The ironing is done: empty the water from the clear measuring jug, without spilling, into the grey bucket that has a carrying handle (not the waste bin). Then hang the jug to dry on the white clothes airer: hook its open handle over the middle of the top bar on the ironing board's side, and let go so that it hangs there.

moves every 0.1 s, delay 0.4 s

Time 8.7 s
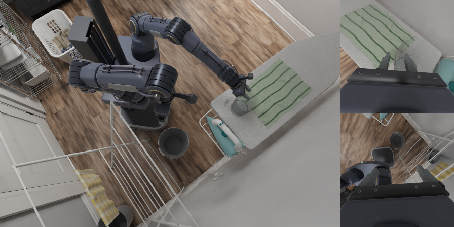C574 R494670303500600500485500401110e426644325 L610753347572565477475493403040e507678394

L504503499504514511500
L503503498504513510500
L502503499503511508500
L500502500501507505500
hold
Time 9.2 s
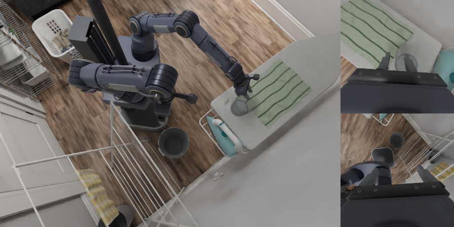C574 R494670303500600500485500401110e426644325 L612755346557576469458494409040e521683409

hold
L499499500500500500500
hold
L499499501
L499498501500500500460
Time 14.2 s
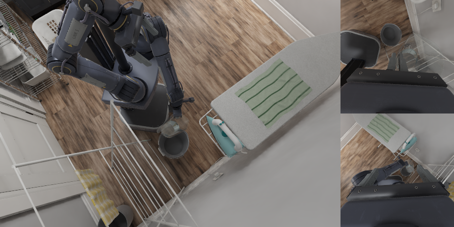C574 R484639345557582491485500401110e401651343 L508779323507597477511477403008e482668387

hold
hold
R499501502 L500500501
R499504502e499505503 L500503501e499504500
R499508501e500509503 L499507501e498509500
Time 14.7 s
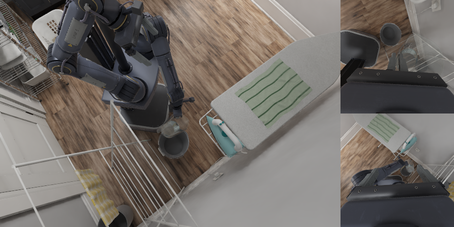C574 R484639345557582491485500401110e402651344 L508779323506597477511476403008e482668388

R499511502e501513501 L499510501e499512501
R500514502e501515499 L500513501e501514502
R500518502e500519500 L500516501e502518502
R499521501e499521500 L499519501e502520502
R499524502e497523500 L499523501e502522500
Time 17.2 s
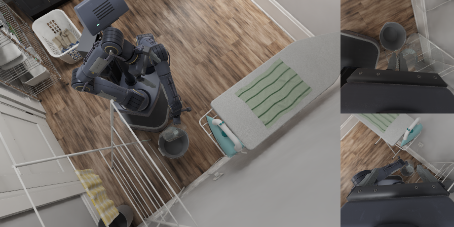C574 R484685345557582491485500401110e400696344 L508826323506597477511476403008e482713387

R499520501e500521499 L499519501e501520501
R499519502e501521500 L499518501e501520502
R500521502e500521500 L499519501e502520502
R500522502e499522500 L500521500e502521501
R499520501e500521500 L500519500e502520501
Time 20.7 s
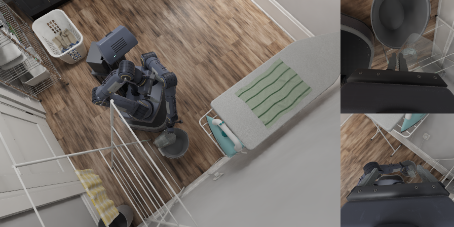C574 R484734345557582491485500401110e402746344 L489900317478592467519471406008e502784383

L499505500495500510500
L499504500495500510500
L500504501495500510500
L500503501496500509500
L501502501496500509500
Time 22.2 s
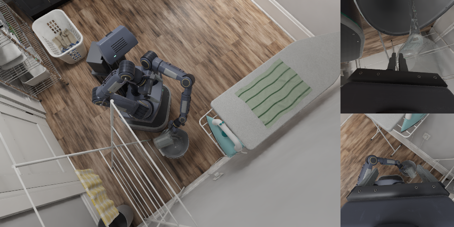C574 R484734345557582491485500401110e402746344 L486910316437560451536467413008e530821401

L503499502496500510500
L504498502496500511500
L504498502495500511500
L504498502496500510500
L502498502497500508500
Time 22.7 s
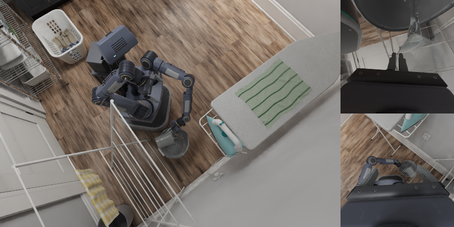C574 R484734345557582491485500401110e401746344 L488910317428544447542468415007e532832407

L501499501498500505500
hold
hold
hold
hold
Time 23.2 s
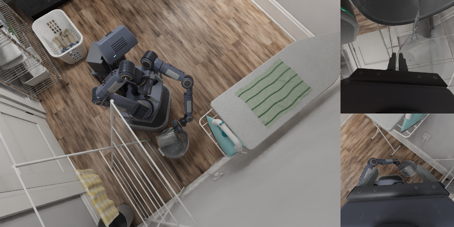C574 R484734345557582491485500401110e401746344 L490910318421527445548471417007e531843409

L500499500
L499499499
L499499499
hold
hold
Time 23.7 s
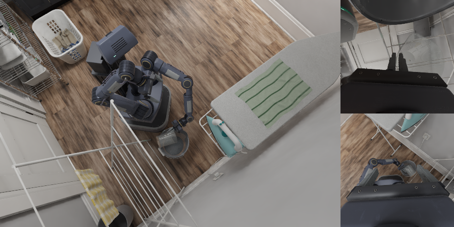C574 R484734345557582491485500401110e401746344 L490910318421526445548471417007e530844409

hold
hold
hold
hold
hold
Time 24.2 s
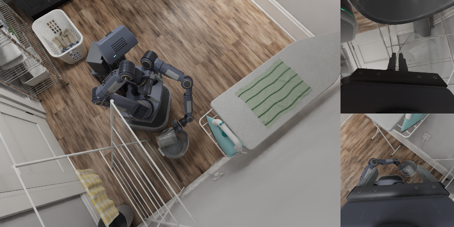C574 R484734345557582491485500401110e401746344 L490910318421526445548471417007e530844409

hold
L499498500501500497500
L498497499502500494500
L496495498504500489500
L495494498505500486500
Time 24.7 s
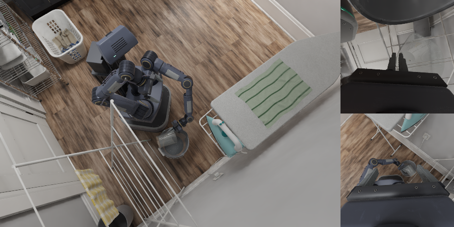C574 R484734345557582491485500401110e401746344 L490910318421526445548471417007e530844409

L496491497506500483500
L497489496506499483500
L498487495506499483500
L499485494506499483500
L502483492507499483500
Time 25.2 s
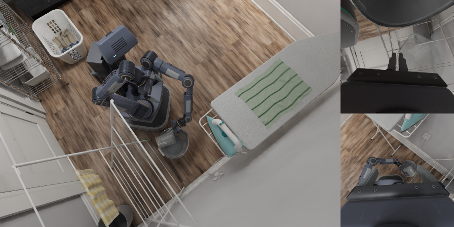C574 R484734345557582491485500401110e401746344 L488909317426540447544469416007e532834407

L503481491507499483500
L505478490507499482500
L506476490507499483500
L508473488507498483500
L510470487507498483500
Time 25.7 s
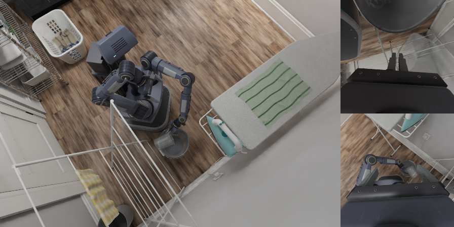C574 R484734345557582491485500401110e401746344 L488902314444568452536468412007e527808398

L511468486507498483500
L512468486506497485500
L510473488504497489500
L507480491503498492500
L504490496
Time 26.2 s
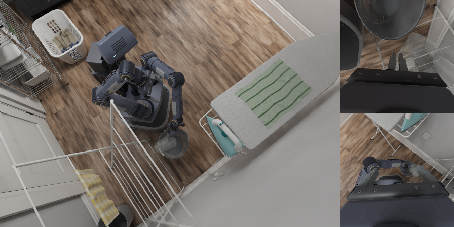C574 R484734345557582491485500401110e401746344 L492889308470588462528470409007e504783385

hold
hold
hold
hold
hold
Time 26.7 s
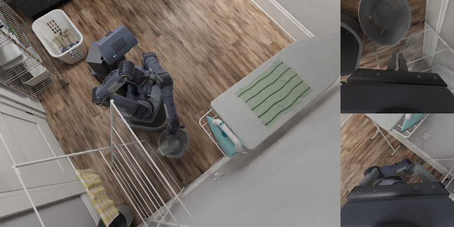C574 R484734345557582491485500401110e401746344 L496878302489594469526473407007e488775380

hold
L500500501
hold
hold
hold
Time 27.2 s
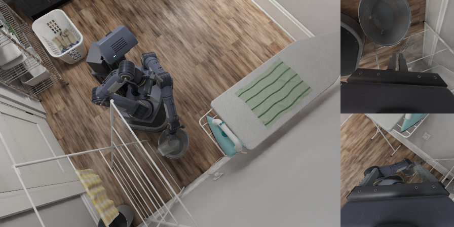C574 R484734345557582491485500401110e401746344 L496878302488594469526473407007e488775380

hold
R500499501 L500498500
R500496501 L500495500
R499493501e500494500 L500492501e502494501
R499489501e498490500 L499489501e503489501
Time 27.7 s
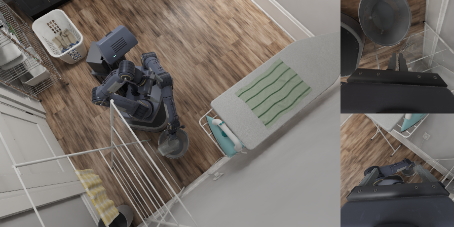C574 R484734345557582491485500401110e401746344 L496878302488594469526473407007e488775380

R499486501e498486500 L499486500e502486500
R500484501e499484500 L500483500e501484500
R500481501e499481500 L500479500e501481500
R500477502e500478500 L500476501e501478501
R499474502e502477499 L500474501e500476501
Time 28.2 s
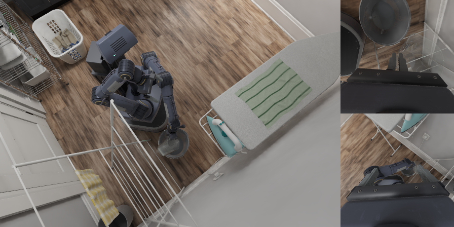C574 R484731345557582491485500401110e402742344 L496875302488594469526473407007e488771381

R499471501e504476499 L500471501e499475502
R499475501e502478500 L500474500e500477501
R500480501e499480500 L500479501e501480500
R500478501e499479500 L500478501e501479500
R499477502e499478500 L499477500e500478500
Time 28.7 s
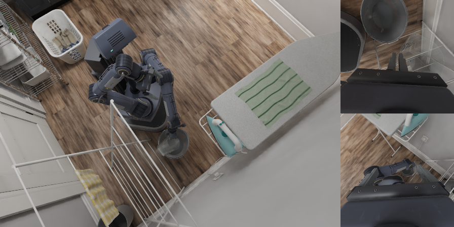C574 R484721345557582491485500401110e402733344 L496865302488594469526473407007e488762381

R499477502e499478500 L500476500e500477500
R499478502e499479500 L500477501e501478500
R500477501e500478500 L500476501e501477501
R500477501e500478500 L499476501e501478501
R499478501e499478500 L499477500e501478500
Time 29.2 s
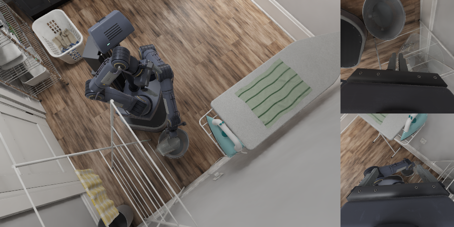C574 R484708345557582491485500401110e403721344 L496852302488594469526473407007e488750381

R499478502e499479499 L500478500e500479500
R499478502e499479499 L500477500e500478500
R500477501e500479500 L500476501e500478501
R500478501e500479500 L499477501e501478501
R500479501e499479500 L499479501e501479500
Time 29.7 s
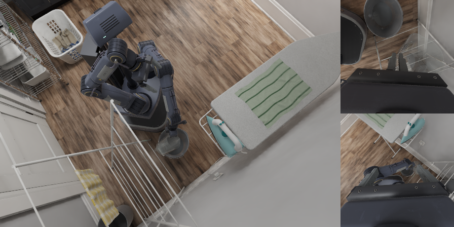C574 R484696345557582491485500401110e403707344 L496840302488594469526473407007e488736381

R499477501e499478500 L500477501e501478500
R499477502e499478500 L500476501e501477500
R499477502e500479500 L500476501e501478501
R499478502e500479500 L500478500e500479500
R500479501e499479500 L500478500e500479500
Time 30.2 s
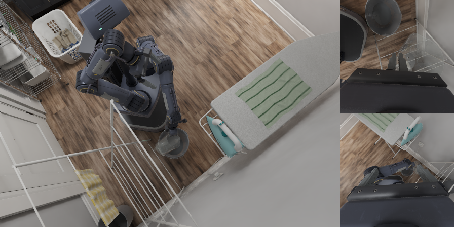C574 R484685345557582491485500401110e403698344 L496829302488594469526473407007e488727381

R500478501e500479500 L499477501e500478500
R499478501e500479499 L499477501e501478501
R499480502e499480499 L499479501e501480500
R499479502e499479500 L500478500e501480500
R500477502e500478500 L500477501e501478500
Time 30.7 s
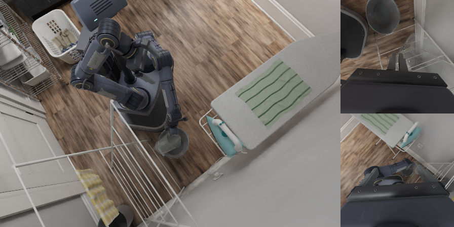C574 R484673345557582491485500401110e403684344 L497817302488594469526473407007e488713381

R500477502e500478500 L500476501e501478500
R499479501e499479500 L500478501e501479500
R499477501e500478500 L500476500e500478500
R499478501e499478500 L499477501e500478500
R500478502e500479500 L499477501e500478501
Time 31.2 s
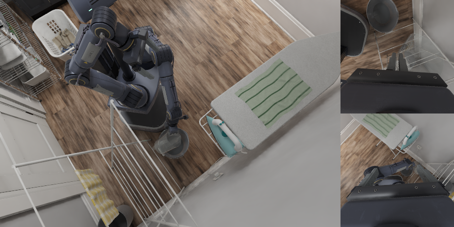C574 R484662345557582491485500401110e403675344 L496806302488594469526473407007e488704381

R499478502e500479500 L500478501e501479501
R499479502e499480500 L500478501e501480500
R499479501e499480500 L499479501e501480500
R500479501e500479500 L499478501e500479500
R500479501e499480500 L500479501e501480500
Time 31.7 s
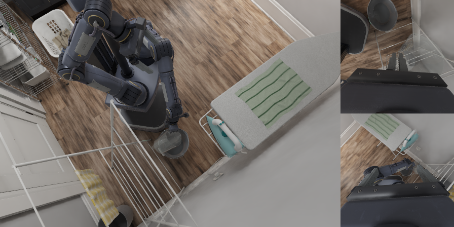C574 R484650345557582491485500401110e403661344 L496794302488594469526473407007e488690381

R500481502e497480500 L500481501e501481499
R499484502e495482500 L500484501e502482498
R499488502e496486500 L499487501e501486499
R499491501e498492500 L499491501e501492500
R499495501e500496499 L500494501e501496500
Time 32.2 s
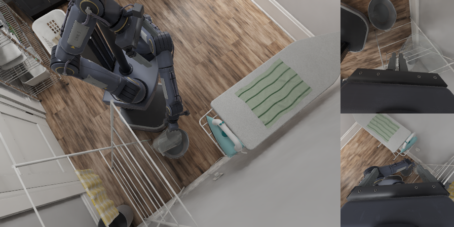C574 R484640345557582491485500401110e403653344 L496784302488594469526473407007e488681381

Re501498499 Le501498501
hold
L499498501
hold
hold
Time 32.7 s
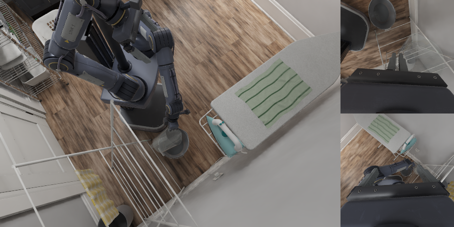C574 R484634345557582491485500401110e401646344 L496779302488594469526473407007e489675381

R500497502 L500497500
R500494502e500495500 L500493500e500495500
R500490502e499491500 L500489501e500490500
R499491502e498491500 L499490501e501491500
Re499496500 Le501496500
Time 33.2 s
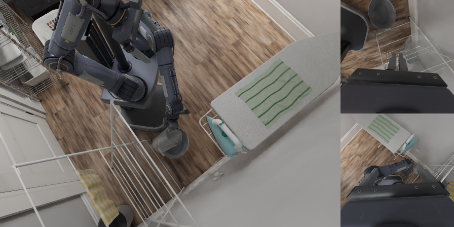C574 R484634345557582491485500401110e401646344 L496778302488594469526473407007e488675381

R499499501
hold
hold
hold
L502490502
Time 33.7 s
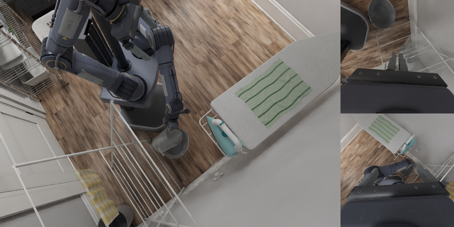C574 R484631345557582491485500401110e401643344 L496775302488594469526473407007e489672381

L504480503499499500500
L508466504499497500500
L510456505499496501500
R499499502 L512449505499496501500
L512448505499496502500
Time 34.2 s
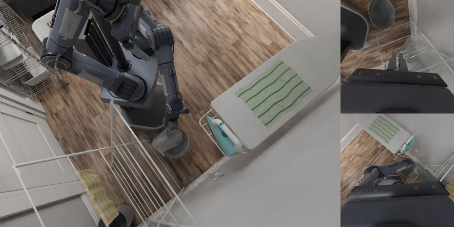C574 R484631345557582491485500401110e401643344 L497773302488594469526473408007e488670382

L512447504498497502500
L513447504497496503500
L513448504497496504500
L514448503496496504500
L514446501495496505500
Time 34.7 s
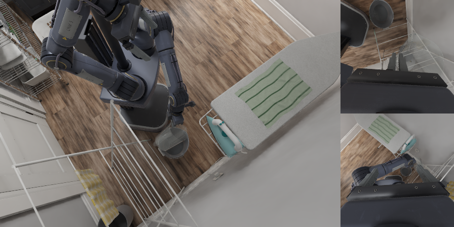C574 R484631345557582491485500401110e401643344 L502752304489594467532472410007e487661390

L513448500494496506500
L512447499494497507500
L510446497493497508500
L504446492493496508500
L497448488493496508500
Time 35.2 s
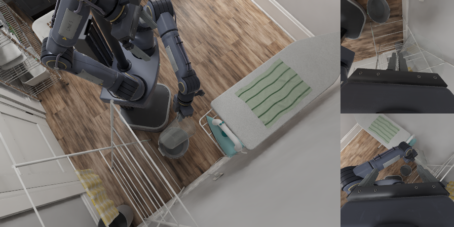C574 R484631345557582491485500401110e401643344 L510722305484590460542469415007e490653400

L487457484494498506500
L482469483495499505500
L482480486497499503500
L486488491
L493495497
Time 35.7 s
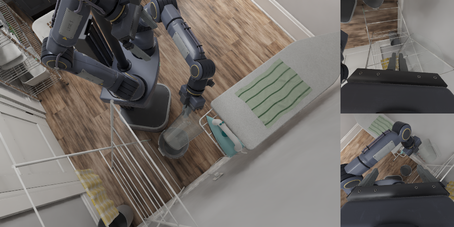C574 R484631345557582491485500401110e401643344 L513697302476583450551467420007e492654401

hold
hold
L499499501
hold
hold
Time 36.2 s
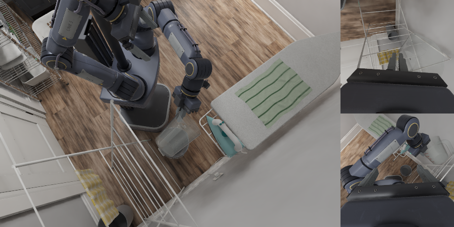C574 R484631345557582491485500401110e401643344 L506688295473580446553466423007e490656397

hold
hold
L500498502
L500497503
hold
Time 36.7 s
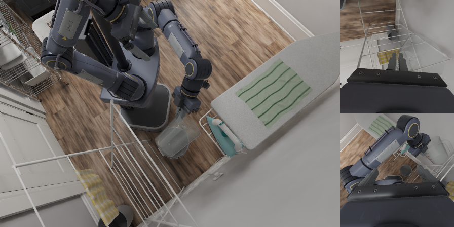C574 R484631345557582491485500401110e401643344 L506688295473580446553466423007e490656397

hold
L499499501
hold
L497500499
L493501496
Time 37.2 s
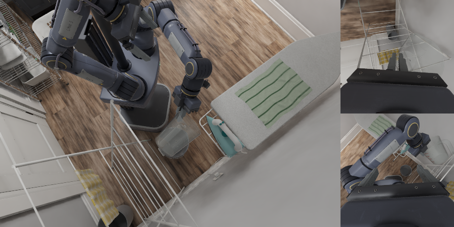C574 R484631345557582491485500401110e401643344 L506687296473580446553466423007e490655397

L486504490500501499500
L480508484500501497500
L475512480500501496500
L472513478501501496500
L472514477501501496500
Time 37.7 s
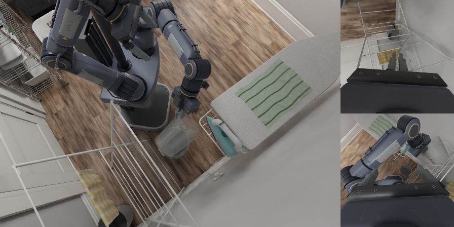C574 R484631345557582491485500401110e401643344 L504688294473580446553466422007e489656395

L475515479501500496500
L478515482502500496500
L481514486502500496500
L486514490501500497500
L490512493500500498500
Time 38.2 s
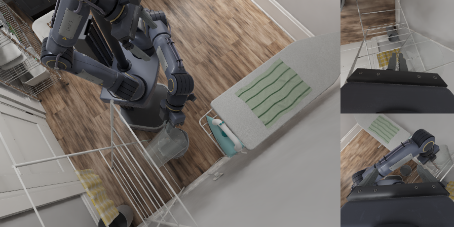C574 R484631345557582491485500401110e401643344 L491695282478583449549464421007e481662385

L494511495
L497509497
L498506499500500500500
L499502501
hold
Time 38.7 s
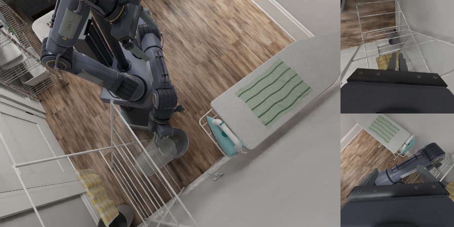C574 R484631345557582491485500401110e401643344 L484703276483586452547464419007e476667379

L500499502
hold
hold
L499499501500500500540
L499499501500500500540
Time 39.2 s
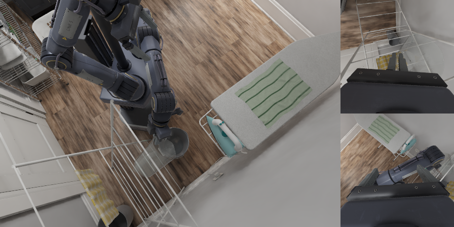C574 R484631345557582491485500401110e401643344 L483706275483586452547465419007e476668378

L500499501499500500540
L500498501499500500540
L500498501500500500540
L499500501500500500540
L500500501500500500528
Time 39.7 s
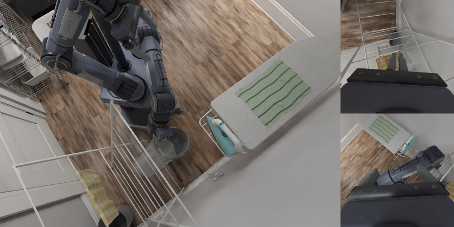C574 R484631345557582491485500401110e401643344 L483706275483586453547465419007e475668378

hold
L500500502
hold
L501498502
L503496505
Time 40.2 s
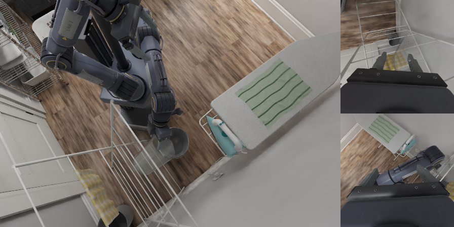C574 R484631345557582491485500401110e401643344 L483706275483586452547465419066e476668378

L508492509
L513488513
L518484519
L523481525
L526480531
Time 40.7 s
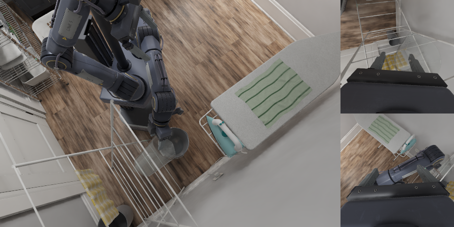C574 R484631345557582491485500401110e401643344 L484705276483586452547465419066e476667380

L527481536
L525484536
L521488533
L515493526
L509495519
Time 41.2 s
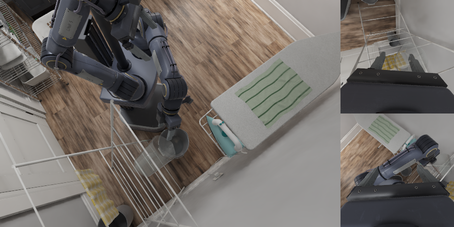C574 R484631345557582491485500401110e401643344 L495696288483586452547465419066e482657391

L505497512
hold
hold
hold
hold
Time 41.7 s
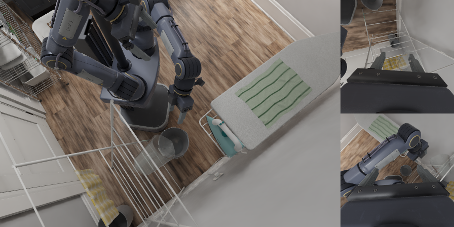C574 R484631345557582491485500401110e401643344 L504692300483586452547464419066e485650401

hold
hold
hold
hold
hold
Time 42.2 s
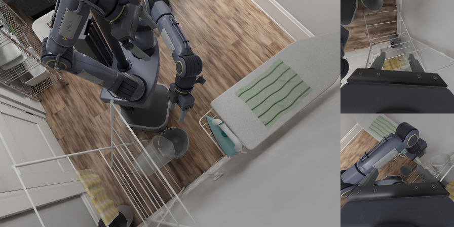C574 R484631345557582491485500401110e401643344 L504692301483586452547465419066e485650402

hold
hold
hold
hold
hold
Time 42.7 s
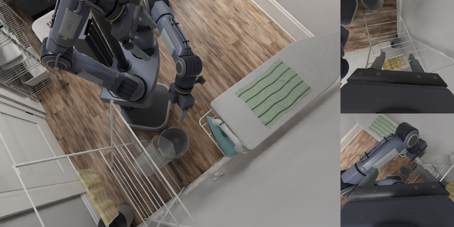C574 R484631345557582491485500401110e401643344 L504692301483586452547465419066e485650402

hold
hold
hold
hold
hold
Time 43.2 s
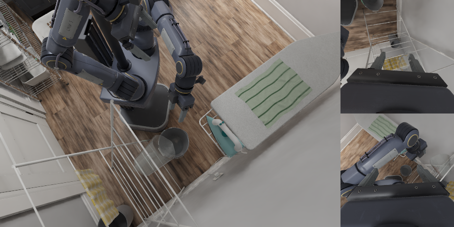C574 R484631345557582491485500401110e401643344 L504692301483586452547465419066e485650402

hold
hold
hold
hold
hold
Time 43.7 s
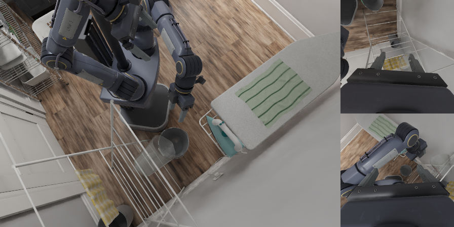C574 R484631345557582491485500401110e401643344 L504692301483586452547465419066e485650402

done
